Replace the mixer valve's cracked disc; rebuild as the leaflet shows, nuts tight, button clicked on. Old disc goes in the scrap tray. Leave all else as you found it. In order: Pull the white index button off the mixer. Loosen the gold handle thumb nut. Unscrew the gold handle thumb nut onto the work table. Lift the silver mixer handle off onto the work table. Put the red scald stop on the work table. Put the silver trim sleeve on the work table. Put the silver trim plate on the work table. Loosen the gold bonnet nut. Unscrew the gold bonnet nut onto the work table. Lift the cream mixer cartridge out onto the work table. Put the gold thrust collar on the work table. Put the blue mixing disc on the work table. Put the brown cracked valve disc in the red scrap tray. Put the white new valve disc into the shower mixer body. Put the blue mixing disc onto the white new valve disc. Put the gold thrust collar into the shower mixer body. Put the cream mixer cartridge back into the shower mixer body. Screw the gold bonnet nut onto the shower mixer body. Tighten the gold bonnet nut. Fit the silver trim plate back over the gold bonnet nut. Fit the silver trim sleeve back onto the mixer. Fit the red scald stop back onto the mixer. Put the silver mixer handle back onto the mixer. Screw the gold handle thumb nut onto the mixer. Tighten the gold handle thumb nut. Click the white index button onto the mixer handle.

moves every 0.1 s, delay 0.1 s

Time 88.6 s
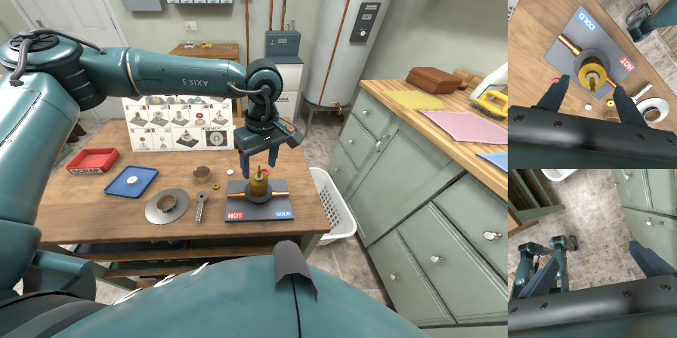C546 R622559280499600500598501482110e633523208 L506586328500600500415500448069e432523318 E510546

L500530500e500510502
L500520500
L500509499
L500503500
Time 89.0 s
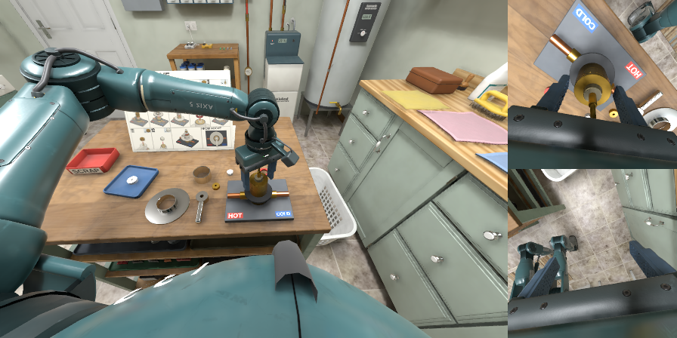C546 R622559280499600500598501482110e633523208 L506596328500600500415500448069e432528319 E510546

hold
hold
L500499500500501500460
L500499500500501500460
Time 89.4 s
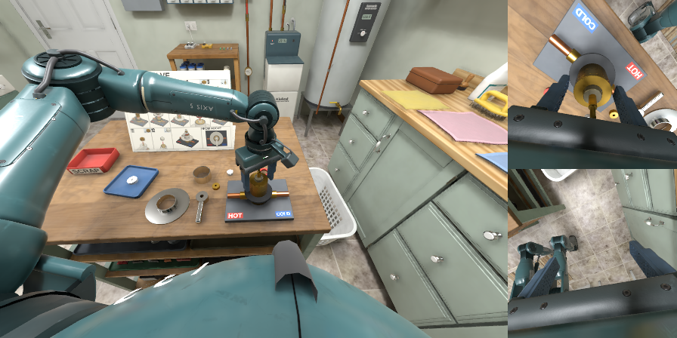C546 R622559280499600500598501482110e633523208 L506597328500600500415500448069e432528319 E510546

L500500500500500500460
L500500500500500500460
L500500500500500500460
L500500500500500500490
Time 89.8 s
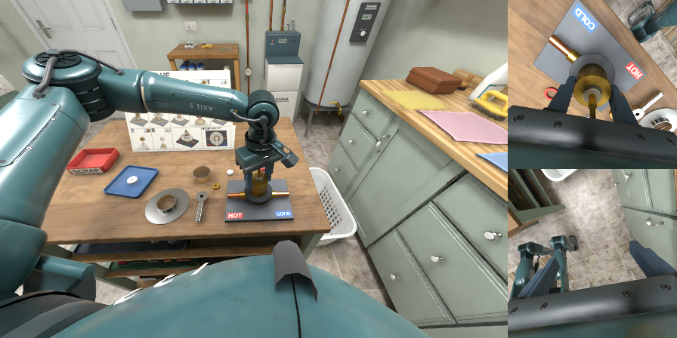C546 R622559280499600500598501482110e633523208 L506597328500600500414500448051e432528319 E510546

L500500500500500500490
L500500500500500500490
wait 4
L500500500500478500500
L500500500501455500500
L500500500500447501500
L500500500500446501500
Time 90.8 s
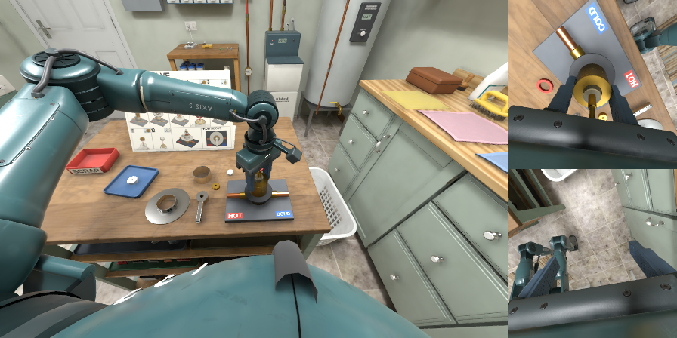C546 R622559280499600500598501482110e633523208 L506597328501600500435500424050e432528319 E510546

L500500500500446501500e502492499
L500500500500446501500
L500500500500447502500
L500500500500447502500
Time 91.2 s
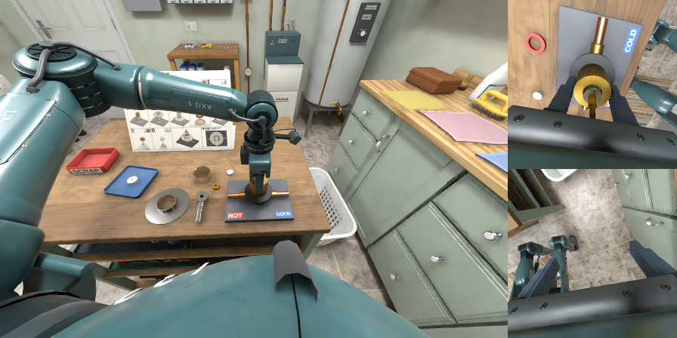C546 R622559280499600500598501482110e633523208 L506597328501600500510500400050e432526319 E510546

L500500500500447501500
L500500500500447501500
L500500500500447501500e504492499
L500500500500447501500
